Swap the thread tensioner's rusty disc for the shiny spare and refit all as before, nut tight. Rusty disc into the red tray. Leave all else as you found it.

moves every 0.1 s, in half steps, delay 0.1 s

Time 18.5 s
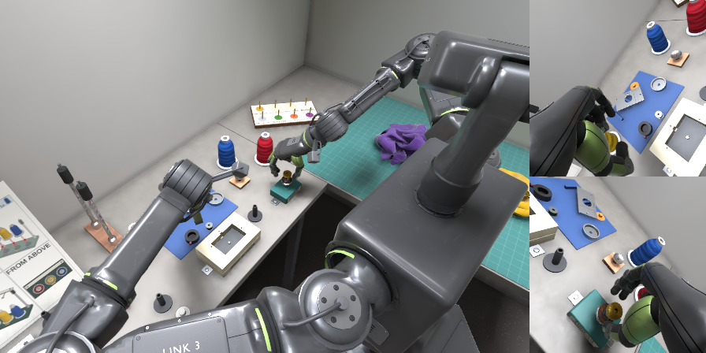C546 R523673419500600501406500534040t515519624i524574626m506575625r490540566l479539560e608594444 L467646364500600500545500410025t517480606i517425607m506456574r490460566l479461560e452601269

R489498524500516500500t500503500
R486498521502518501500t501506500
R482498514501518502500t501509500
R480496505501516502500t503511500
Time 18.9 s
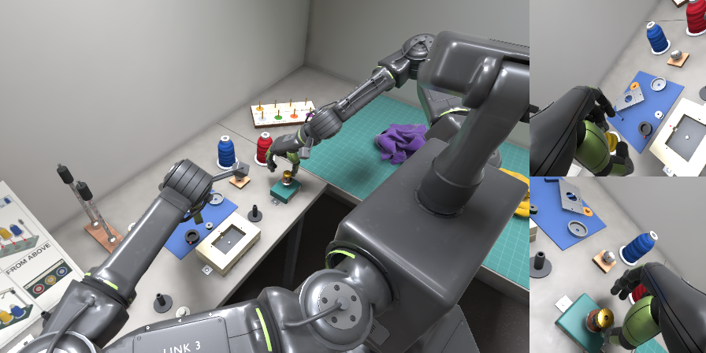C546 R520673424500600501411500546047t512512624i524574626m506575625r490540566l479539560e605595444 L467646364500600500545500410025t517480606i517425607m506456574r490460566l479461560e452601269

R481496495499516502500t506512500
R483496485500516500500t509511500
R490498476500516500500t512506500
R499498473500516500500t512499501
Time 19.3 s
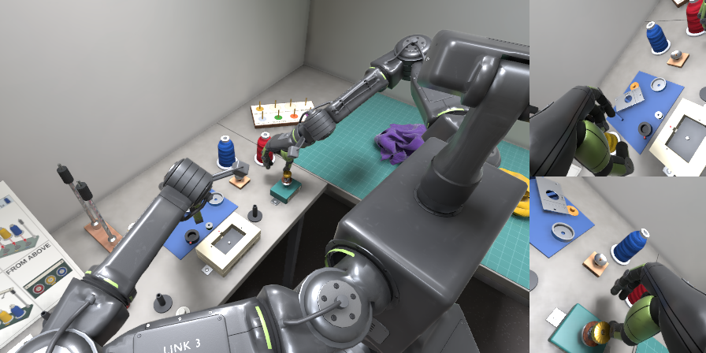C546 R517673425500600501416499554034t509526623i524574626m506575625r490540566l479539560e601595444 L467646365500600500545500410025t517480606i517425607m506456574r490460566l479461560e452601269

R511500476500518500500t508494501
R519500482500518500500t504491501
R525500492500516500500t500491501
R527500501500516500500t498492501
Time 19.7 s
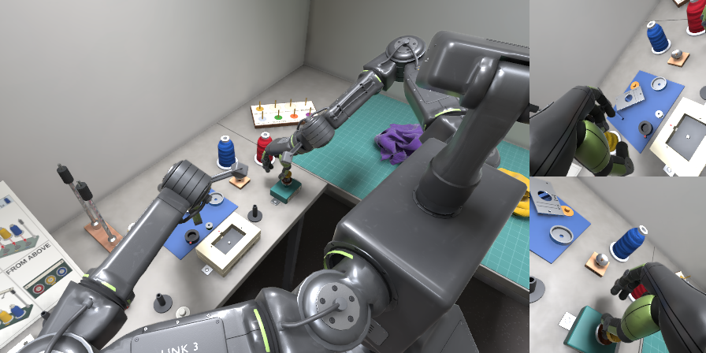C546 R518673420500600501424499565035t522524624i524574626m506575625r490540566l479539560e597596444 L467646364500600500545500410025t517480606i517425607m506456574r490460566l479461560e452601269

R525498509500516500500t496494500
R521498514500516500500t493496500
R515498521500516500500t492499500e506494500
R508498523500516500500t493503500
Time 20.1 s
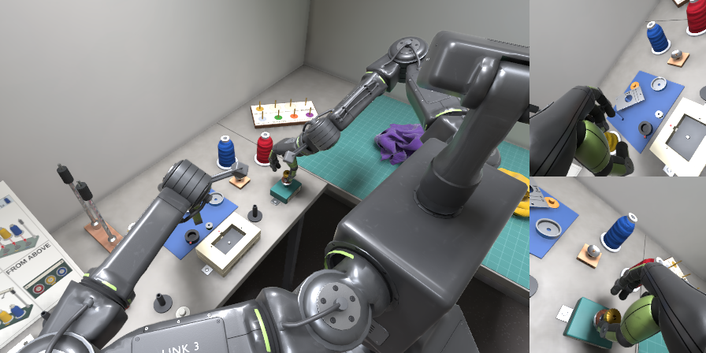C546 R523673422500600500432500574046t519514625i524574626m506575625r490540566l479539560e599596444 L467646364500600500545500410025t517480606i517425607m506456574r490460566l479461560e452601269

R499498525502516499500t495505499
R492498521502516501500t497508499
R486496513500516500500t500509499
R482496505500516500500t503509500
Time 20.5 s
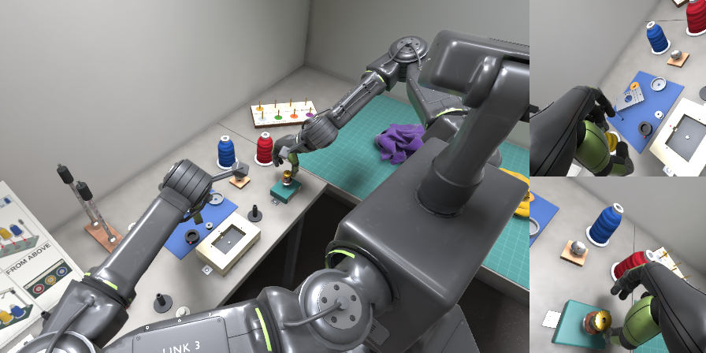C546 R523673426500600501440500580046t510513624i524574626m506575625r490540566l479539560e598596444 L467646364500600500545500410025t517480606i517425607m506456574r490460566l479461560e452601269

R480496497502516501500t506509500
R482496489502516501500t509507500
R487496480499516502500t511503501
R494498476499516502500t511497501
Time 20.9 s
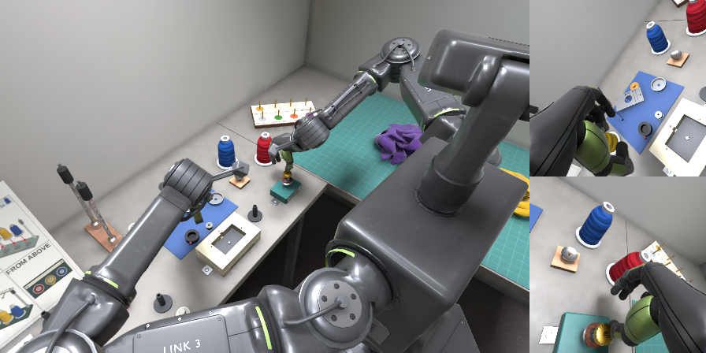C546 R520672427500600501452499588031t510528622i524574626m506575625r490540566l479539560e591596443 L467646365500600500545500410025t517480606i517425607m506456574r490460566l479461560e452601269

R507500475500516500500t508492502
R517500478500516500500t504489502
R523500485500516500500t500488502
R527500493501516498500t496489501e494496498
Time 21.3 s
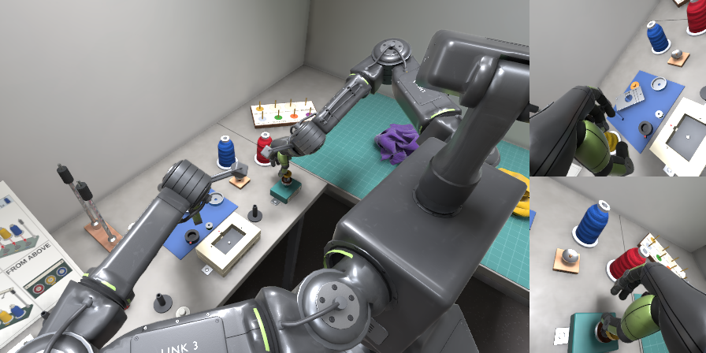C546 R520672422500600501463499593035t523524624i524574626m506575625r490540566l479539560e587597442 L467646364500600500545500411025t517480606i517425607m506456574r490460566l479461560e452601269

R529500502501516498500t494492500
R526500511500516500500t492496500
R520500518500516500500t492501500
R513498522500516500500t493505500
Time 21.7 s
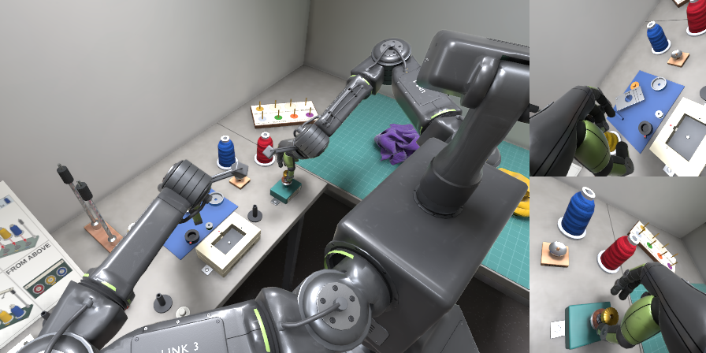C546 R526673423500600501474499597048t517511625i524574626m506575625r490540566l479539560e588597443 L467646364500600500545500410025t517480606i517425607m506456574r490460566l479461560e452601269

R502496521500516500500t496507500
R495496519500516500500t499508499
R488498513500516500500t503508499
R484498506500516500500t506508500
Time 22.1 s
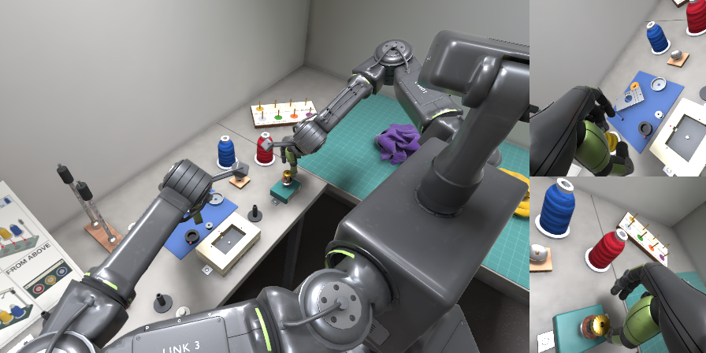C546 R526673428501600500486500599044t507516624i524574626m506575625r490540566l479539560e588598443 L467646364500600500545500410025t517480606i517425607m506456574r490460566l479461560e452601269

R480496497499516502500t509506500
R480498488501516502500t511502501
R484500481502516501500t512497501
R495500474500516500500t510492502e466502489
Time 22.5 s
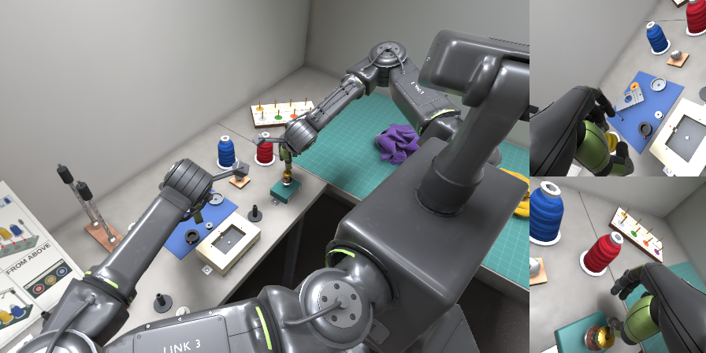C546 R523672428500600501498499600029t513530622i524574626m506575625r490540566l479539560e582599441 L467646365500600500545500410025t517480606i517425607m506456574r490460566l479461560e452601269

R506500471500516500500t505488502e474500491
R515500475500516500500t500487502
R522500481500514500500t496488501
R526498488500514500500t494492501
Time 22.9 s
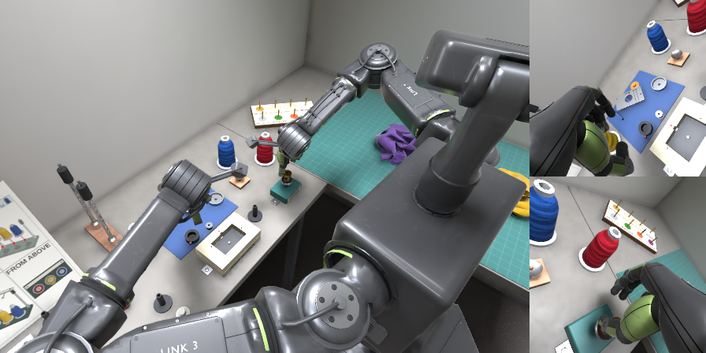C546 R523672423500600501510499599039t524520624i524574626m506575625r490540566l479539560e579599440 L467646364500600500545500411025t517480606i517425607m506456574r490460566l479461560e452601268

R530500498501516498500t493495500
R528500505499516498500t492500500
Rt492505500
R508498502t494508500
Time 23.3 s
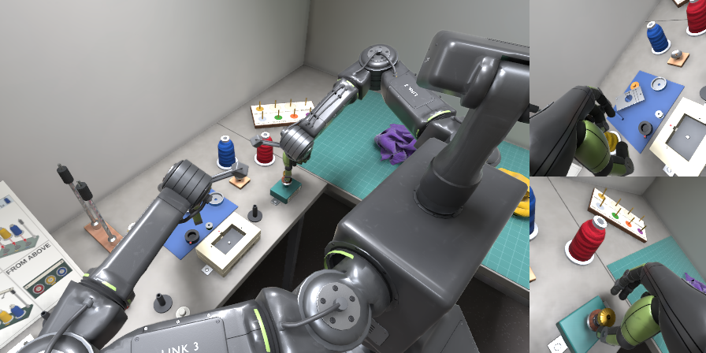C546 R529672423501600500521499598049t516510625i524574626m506575625r490540566l479539560e580600440 L467646364500600500545500410025t517480606i517425607m506456574r490460566l479461560e452601269

Rt497509499
Rt500508499
Rt502506499
Rt503505500
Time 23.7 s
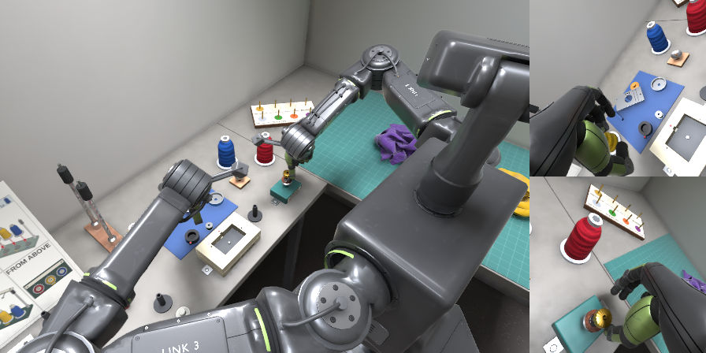C546 R529672423501600500521500598042t511518624i524574626m506575625r490540566l479539560e580600441 L467646364500600500545500410025t517480606i517425607m506456574r490460566l479461560e452601269

R503498505501504502500t504505500
R506498514501510502500t505505500
R506498522500514500500t506506500
R502498523500514500500t507506500
R493498519500516500500t508506500
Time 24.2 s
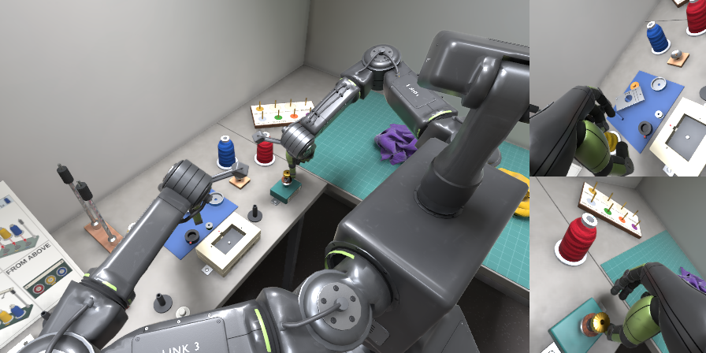C546 R530672425501600500526499597041t510518624i524574626m506575625r490540566l479539560e581600441 L467646364500600500545500410025t517480606i517425607m506456574r490460566l479461560e452601269

R484498512499516502500t510504500
R481498503499516502500t509499500e479496492
R481498493500514500500t507495501e470490488
R485498486501514498500t504492501e465488484
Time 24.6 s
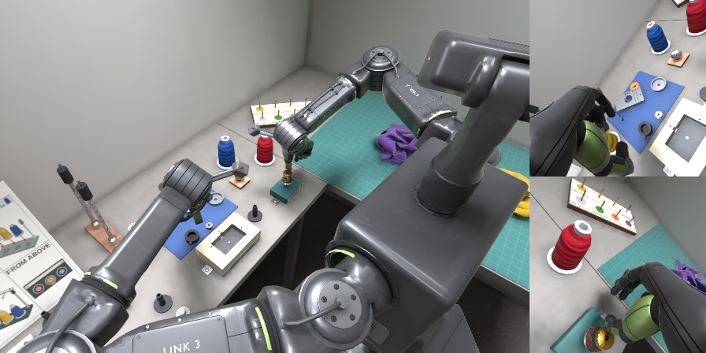C546 R528672428500600500536500593031t517528623i524574626m506575625r490540566l479539560e580600440 L467646365500600500545500410025t517480606i517425607m506456574r490460566l479461560e452601269

R493500479502514501500t501491501e469490485
R500500477502514501500t498491501e475488487
R508498477500514500500t495492501e484490491
R516498479500514500500t493494501e488492492
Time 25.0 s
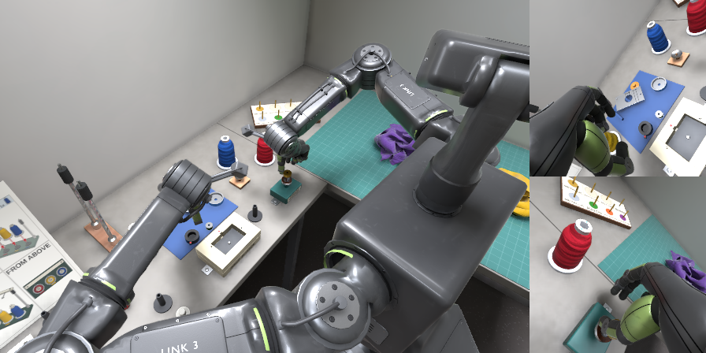C546 R525672424501600501547499588039t523520624i524574626m506575625r490540566l479539560e573597437 L467646364500600500545500410025t517480606i517425607m506456574r490460566l479461560e452601269

R523498484500514500500t492496500e499486498
R529498493500514500500t491500500e504486499
R529498502500514500500t492504499e506486500
R526498509500514500500t494507499e508486500
